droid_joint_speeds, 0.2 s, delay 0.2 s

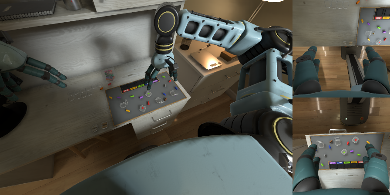R joints 100 57 -85 118 108 -103 -26, 379 -199 232, -14 0 -99, 1 100 0, 112, tips 19 -66 131, 19 66 131, -19 66 131, -19 -66 131. L joints 133 51 -109 105 -61 98 -39, 431 217 320, 0 0 -100, 0 -100 0, 112, tips 19 66 131, 19 -66 131, -19 -66 131, -19 66 131. Torso joints 626. Base. Head -22 57. Camera 122 -23 562, 50 -20 -84, -37 -93 0

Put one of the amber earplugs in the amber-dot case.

[0.00, 0.00, 0.00, 0.00, 0.00, 0.00, 0.01, 0.00, 0.000, 0.000, 0.000, 0.000, 0.000, 0.000, 0.000, 0.000, 0.000, 0.000, 0.000, 0.000, 0.00, 0.01, 0.00, 0.00, 0.00, 0.00, 0.00, 0.00, 0.000, 0.000, 0.000, 0.000, 0.000, 0.000, 0.000, 0.000, 0.000, 0.000, 0.000, 0.000, 0.000, 0.021, 0.020, 0.01, 0.00, 0.00]
